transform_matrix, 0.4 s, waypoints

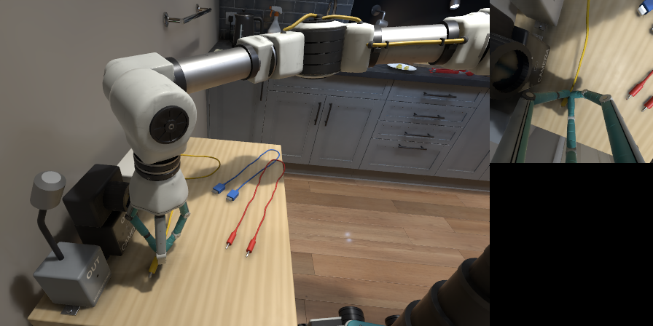R 653 65 27, 12 -4 -99, -99 10 -12, 0, tips 0 -9 198, 1 1 199, -7 4 199. Camera 480 338 445, 9 -81 -58, -99 -15 6
matrix: -0.107 -0.988 0.116 0.653 -0.994 0.103 -0.036 0.065 0.023 -0.119 -0.993 0.027; gripper: 0.000; thumb: 0.000 -0.009 0.198; index: 0.001 0.001 0.199; middle: -0.007 0.004 0.199

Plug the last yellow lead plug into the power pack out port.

matrix: -0.129 -0.989 0.073 0.638 -0.991 0.130 0.011 0.058 -0.021 -0.071 -0.997 0.028; gripper: 0.001; thumb: 0.000 -0.005 0.197; index: -0.006 -0.004 0.195; middle: -0.001 0.001 0.197
